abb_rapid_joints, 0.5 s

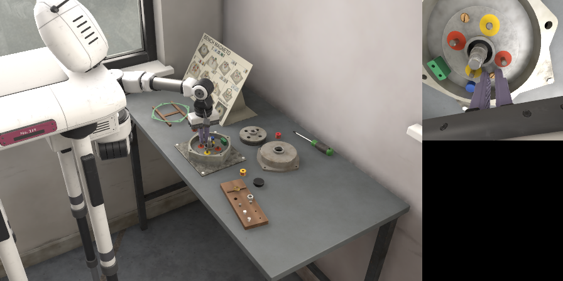R joints -72 94 82 126 83 94 46, 621 62 40, 0 0 -100, -98 18 0, 9. Torso joints 575. Base. Camera -118 -1211 1065, 42 70 -57, 85 -52 0
MoveAbsJ [-72.4,93.6,82.2,126.0,82.6,94.2,46.3], vmax, fine, tool0;
g_MoveTo 9.2;
Set_torso [575.1];
Set_base [0.0,0.0,0.0];

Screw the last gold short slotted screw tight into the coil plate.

MoveAbsJ [-72.1,90.5,80.7,126.3,84.1,97.1,98.5], vmax, fine, tool0;
g_MoveTo 0.0;
Set_torso [576.5];
